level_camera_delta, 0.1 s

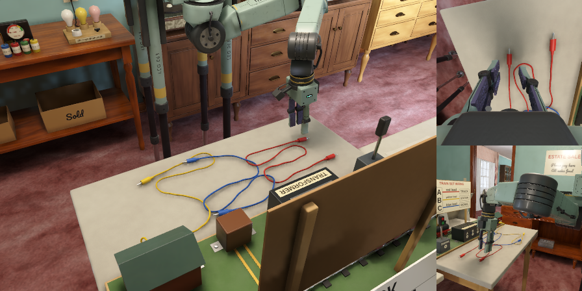R 240 581 862, 12 99 4, 34 0 -94, 38. Base. Camera 650, 0 61 79, 100 1 0

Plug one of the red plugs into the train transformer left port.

R500504500500500502500 B500500500
